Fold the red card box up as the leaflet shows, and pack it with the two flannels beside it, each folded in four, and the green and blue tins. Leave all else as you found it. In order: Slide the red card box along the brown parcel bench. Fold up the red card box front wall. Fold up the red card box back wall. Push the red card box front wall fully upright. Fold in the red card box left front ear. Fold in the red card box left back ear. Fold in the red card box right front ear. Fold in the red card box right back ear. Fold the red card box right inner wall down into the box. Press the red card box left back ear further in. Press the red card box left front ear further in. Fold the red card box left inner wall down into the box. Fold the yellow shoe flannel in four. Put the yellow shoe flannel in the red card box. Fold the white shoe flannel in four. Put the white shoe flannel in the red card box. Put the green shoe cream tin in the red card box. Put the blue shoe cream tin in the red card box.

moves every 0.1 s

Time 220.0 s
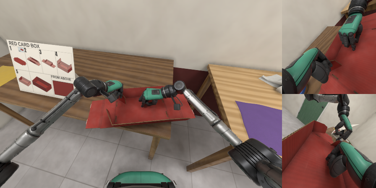C548 R502621338459591502409459505000t521544580i517551625m506543575r490540566l477539560e582589265 L469608343508599513448516416000t521456580i517452624m506457574r490460566l478461560e399584255 E500542

L479496496i500499500
L476497497i499497501
L474496501i499496501
L476493503500501500500
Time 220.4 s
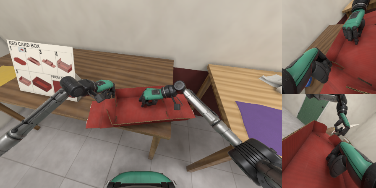C548 R502621338460591502409459505000t521544580i517551625m506543575r490540566l477539560e582589265 L460607342508599514448516416000t521456580i517450625m506457574r490460566l478461560e392579251 E500542

L484489502500505500500i501504499
L492487500501508499500i501504499
L497484498501507499500i501504499
L499485497500506499500i500501500
